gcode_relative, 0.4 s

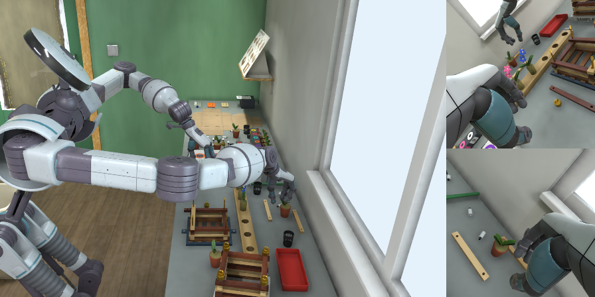R 920 40 138, -1 1 -100, 91 41 -1, 31, tips 21 32 154, 33 83 155, 9 84 155. L 593 286 178, 0 0 -100, -90 44 0, 36, tips 22 -30 153, 34 -86 155, 9 -87 154. Base. Camera 594 -1276 976, 6 90 -42, 100 -5 3

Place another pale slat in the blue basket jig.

T1 G91 G1 X45.9 Y9.7 Z-2.9 A0.1 B-0.2 C-20.3 S30.7
T2 G91 G1 X-0.1 Y-0.3 Z-0.3
